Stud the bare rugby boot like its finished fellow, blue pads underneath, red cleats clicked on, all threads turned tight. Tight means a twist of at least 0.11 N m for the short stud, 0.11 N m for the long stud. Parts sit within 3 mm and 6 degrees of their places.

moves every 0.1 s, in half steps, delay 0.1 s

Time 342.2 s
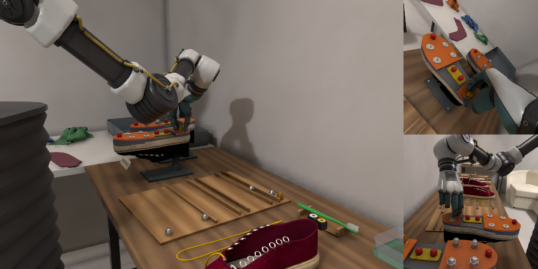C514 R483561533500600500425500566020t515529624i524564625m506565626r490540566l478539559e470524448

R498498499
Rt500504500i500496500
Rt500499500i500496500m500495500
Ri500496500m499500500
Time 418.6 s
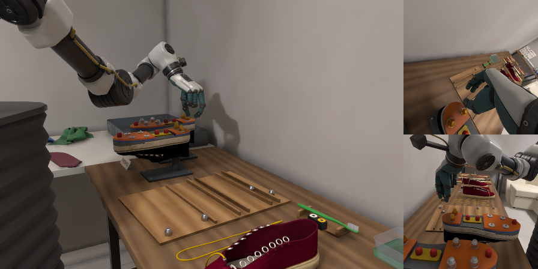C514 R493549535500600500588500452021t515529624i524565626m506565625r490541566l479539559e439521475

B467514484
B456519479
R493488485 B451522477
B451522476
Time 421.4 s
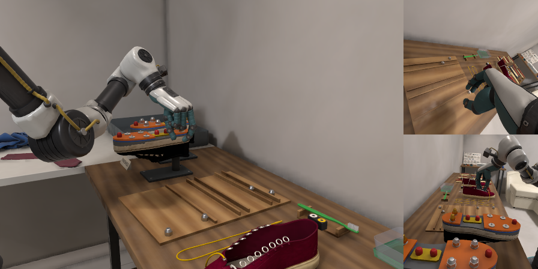C514 R485556467503600501594498465022t515528624i524565626m506565625r490541566l479539560e430541408

R487554406499482502500
R487554408497482501500
R487554408497482501500
R488556410499482502500
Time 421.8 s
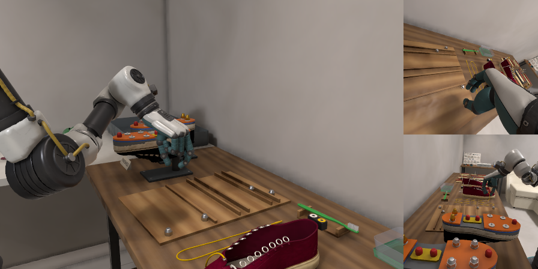C514 R483567451502600501597498476022t515528624i524565626m506565625r490541566l479539560e433545387

R488560409499482502500
R488560415499484502500
R489566426499484502500
R491566442499486502500
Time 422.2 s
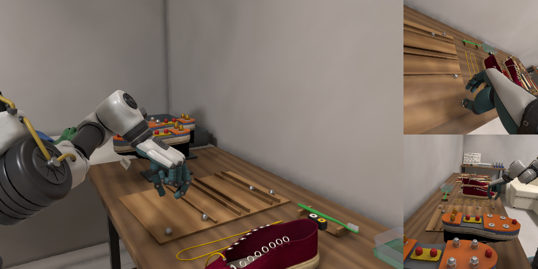C514 R481581431500600501599500490022t515528624i524565626m506565625r490541566l479539560e438539354

R493560466
R498544489500496500500
R497524501
R499508502
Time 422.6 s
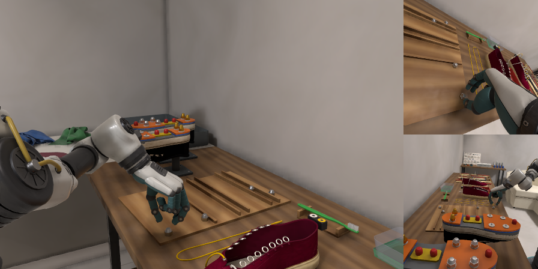C514 R480591426500600500600500494022t515528624i524565626m506565625r490541566l479539560e435538349

hold
hold
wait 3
R499498504
hold
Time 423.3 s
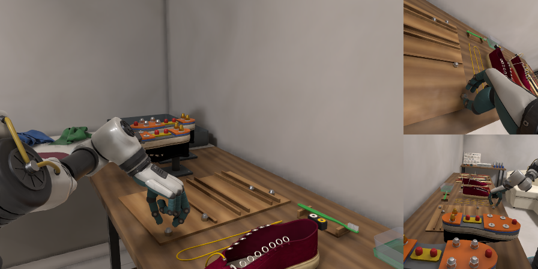C514 R480591426500600500600500494022t515528624i524565626m506565625r490541566l479539560e435538349

hold
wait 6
R497508501
R498518499
R498522499
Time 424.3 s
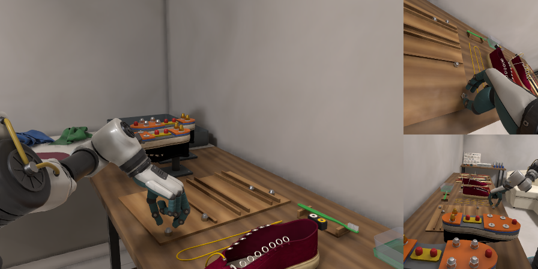C514 R480593426500600500600500494022t515528624i524565626m506565625r490541566l479539560e434539349

R497520501
R499516504
R499512502
R499506502
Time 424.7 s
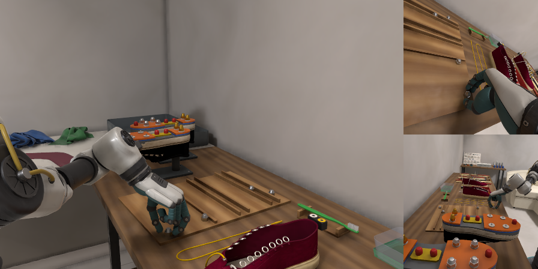C514 R480597426500600500600500494022t515528624i524565626m506565625r490541566l479539560e432540350

R497502501
hold
Ri500501500
R499500502
hold
Rm500501500
Rt500504500i500495500m500495500
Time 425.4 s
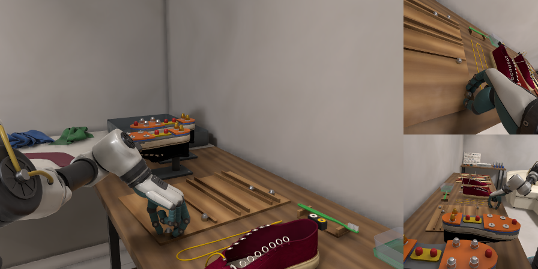C514 R480598426500600500600500494022t515528624i524565625m506565625r490541566l479539560e431541350

hold
Rt500504500i500494500m500495500
Rt500504500i500494500m500495500
Rt500504500i500494500m500495500
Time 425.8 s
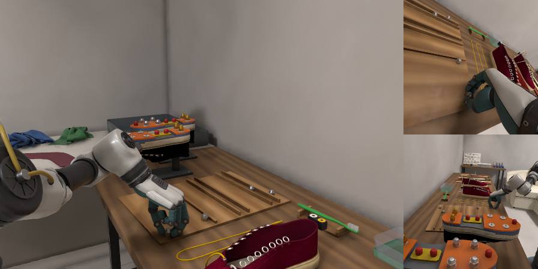C514 R480598426500600501600500494014t515532624i524561626m506560626r490541566l479539560e431541350

Rt500499500i500493500m500500499
Rt500504499i499497499m500498499r500500499
Rt501509497i499496498m500497498r500500497l501501498
Rt501511497m500496499
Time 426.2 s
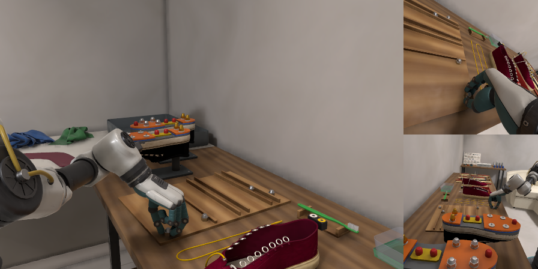C514 R480597426500600501600500494012t515531624i524558626m506559625r490541565l479539559e431541350

Rt501511497i499495498m500495498r500500497l501500497
Rr500500497l500500497
hold
R497498501r500500497l500500498
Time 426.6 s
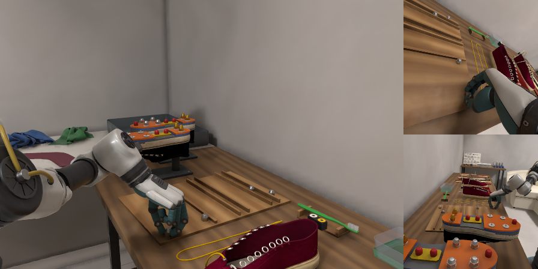C514 R480598426500600501600500494011t515532624i524559626m507558625r490541562l479539556e431541350

R497496501r500500497l501501498
R497490501
R497484501r500501497l500501498
R499472502500498500500
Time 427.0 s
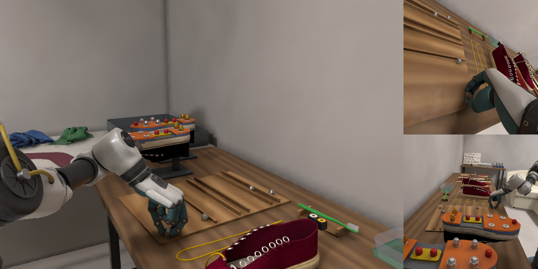C514 R480597426500600500600500494011t515532624i524559626m507558625r491541559l479540554e432541350

R499458504498496499500
R491442518498482499500r499501498l500501498
R481430542498460499500
R472426564497442501500
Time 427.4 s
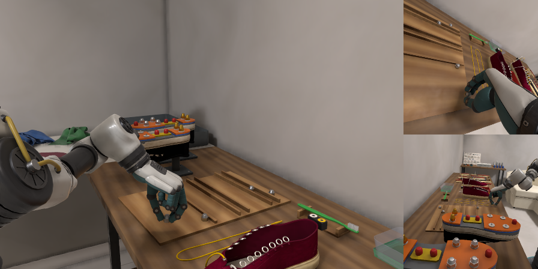C514 R479586430500600500600500507011t515532624i524559626m507558625r490542556l478541551e437537349

R466430583497430501500
R462438593497426501500
R459442600499424502500
R459446600499424502500
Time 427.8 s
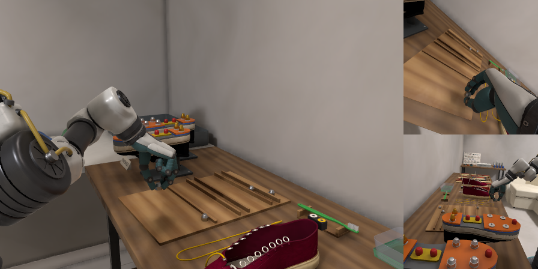C514 R473575445500600498587501549011t515532624i524559626m507558625r490542556l478542551e440537353

R459448600499422502500
R458450598499424502500
R458450598499424502500
R458450599500424500500
